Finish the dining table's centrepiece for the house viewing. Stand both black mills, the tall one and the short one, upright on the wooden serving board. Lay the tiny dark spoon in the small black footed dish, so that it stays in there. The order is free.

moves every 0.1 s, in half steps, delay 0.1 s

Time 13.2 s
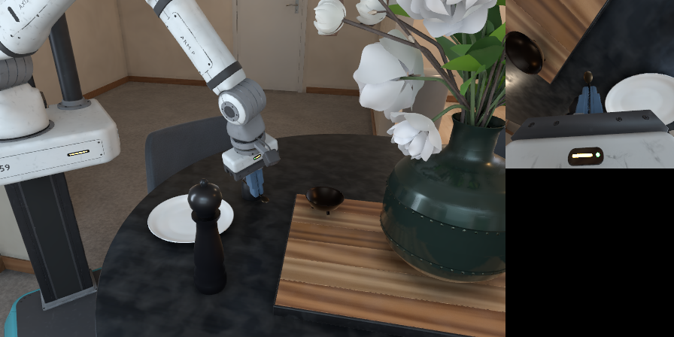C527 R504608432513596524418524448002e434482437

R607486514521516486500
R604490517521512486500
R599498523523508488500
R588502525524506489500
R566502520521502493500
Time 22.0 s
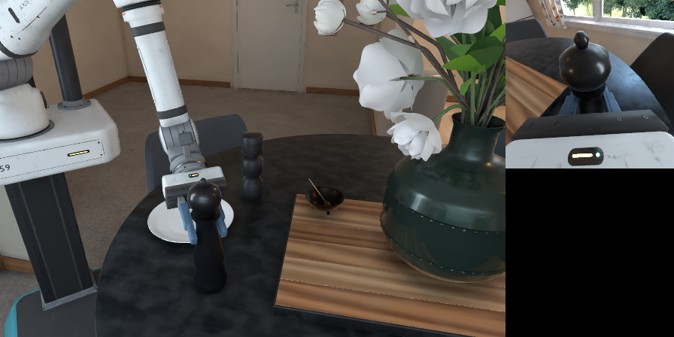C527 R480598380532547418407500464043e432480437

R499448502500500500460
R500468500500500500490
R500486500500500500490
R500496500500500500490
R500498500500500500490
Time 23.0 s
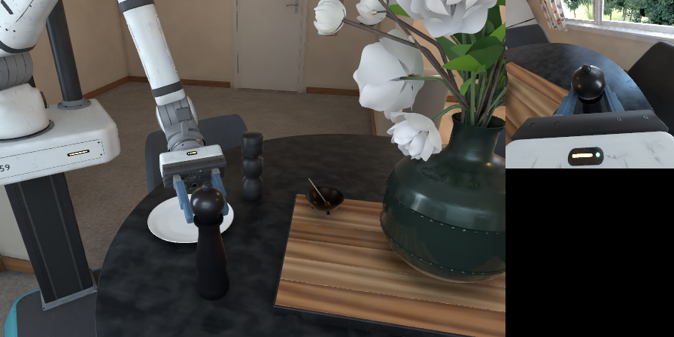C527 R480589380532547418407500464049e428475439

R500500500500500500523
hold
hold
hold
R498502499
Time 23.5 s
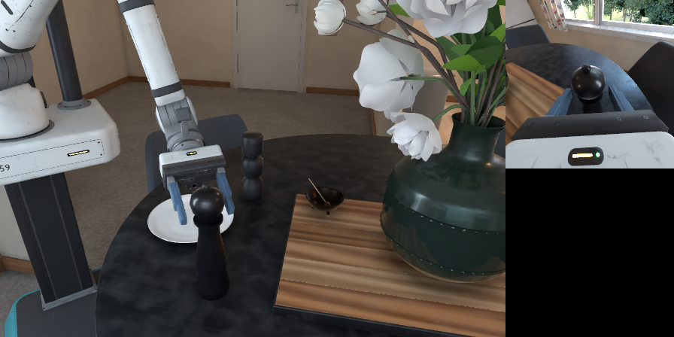C527 R480589380532547418407500464072e428475439

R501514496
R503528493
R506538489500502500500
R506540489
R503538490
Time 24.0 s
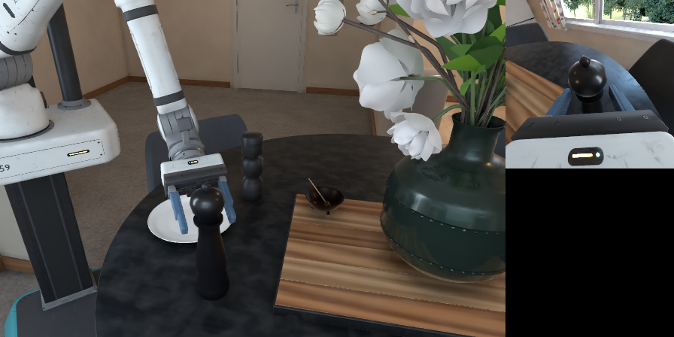C527 R481594379532547418407500464072e431479437

R505530491
R502518494
hold
hold
R500498500500500500460
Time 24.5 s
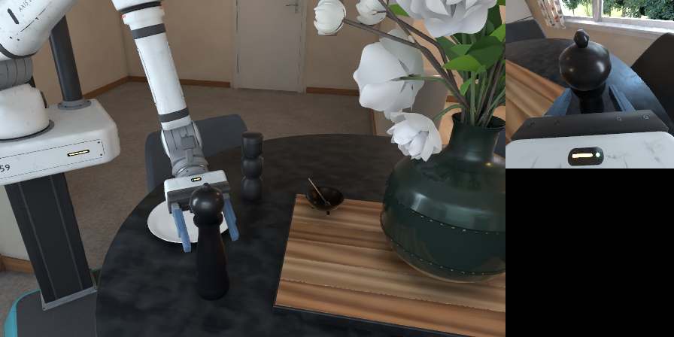C527 R481600377531547417406500465072e435484435

R502498501500500500460
R502498501500500500460
R500498500500500500460
R500500500500500500460
R500500500500500500460
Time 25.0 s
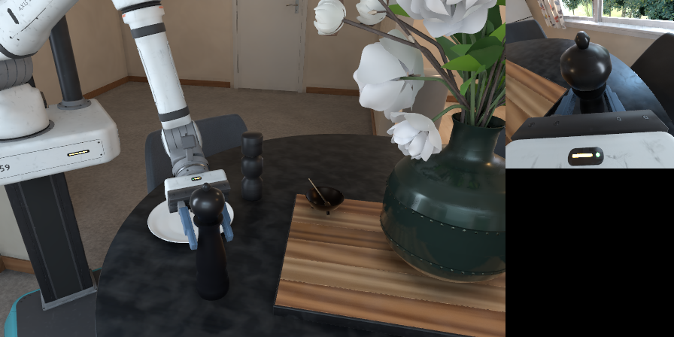C527 R481600377531547417406500465043e435484435

R499500502500500500460
R500500500500500500490
R500500500500500500490
R500500500502500501490
hold
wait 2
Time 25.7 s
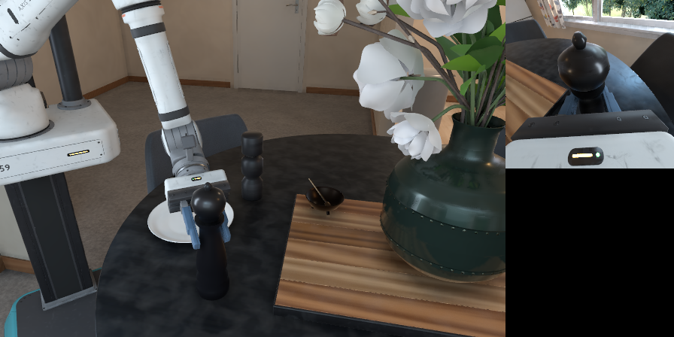C527 R481600377531547417406500465042e435484435

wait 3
R499500502
R497500503
hold
R499500502499500502500
hold
hold
R498476499
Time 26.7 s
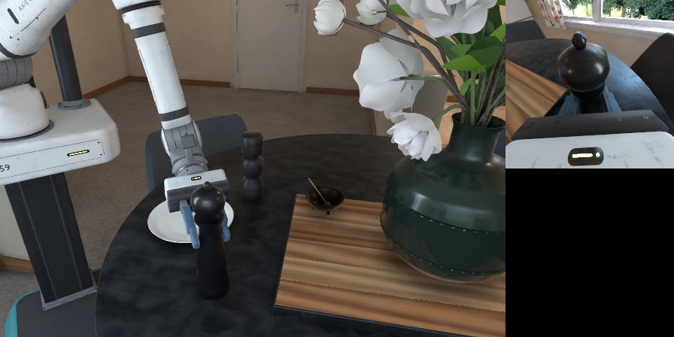C527 R481600377531547417406500465042e435484435

R498454499
R500440500
R499448502
R502466501
hold
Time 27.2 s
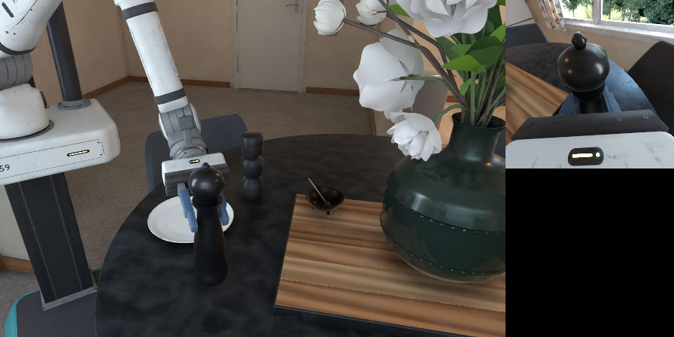C527 R481590377531547417406500465042e428476437

hold
hold
R517500501501494498500
R540500501504484498500
R565502499505476497500
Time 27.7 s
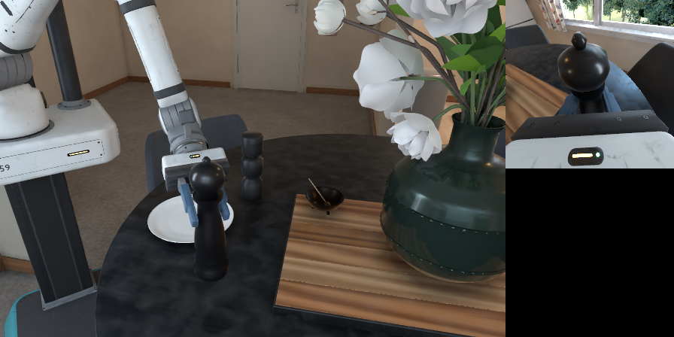C527 R482589377532547418407500463042e429476437

R582504500505468497500
R595504500504464498500
R602500500500464500500
R607498501497466500500
R608500500496468499500
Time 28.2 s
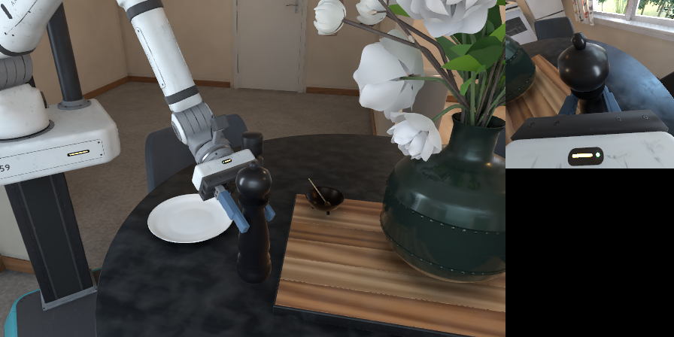C527 R506590377555549433422503438042e432481432

R601502499494474501500
R588502499494482501500
R563504502496488499500
R537508502
R516514500
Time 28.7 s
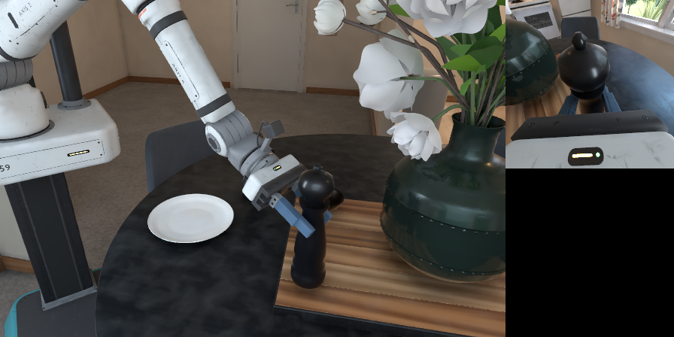C527 R528592376566547442434500425042e437491431

R507514501500498500500
R500510503
R499502502
hold
hold
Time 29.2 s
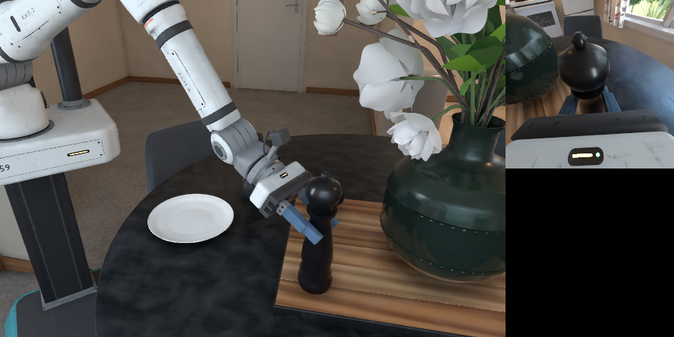C527 R530595376567547442434500424042e438492430

R500500500499500502540
R500500500500500500540
R497500500500500500540
R497500500500500500536
hold
hold
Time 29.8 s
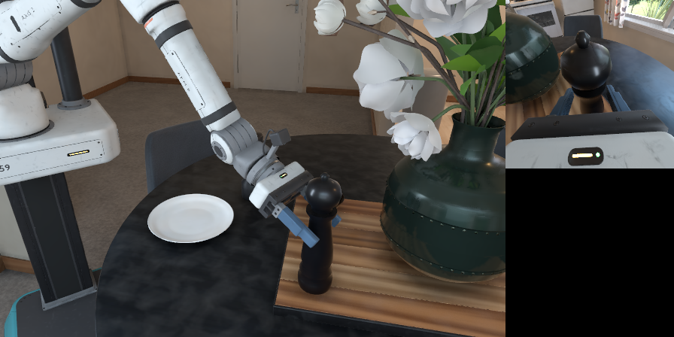C527 R529595376567547442434500424072e438492430

hold
hold
hold
hold
R482492516
R464486532500498500500
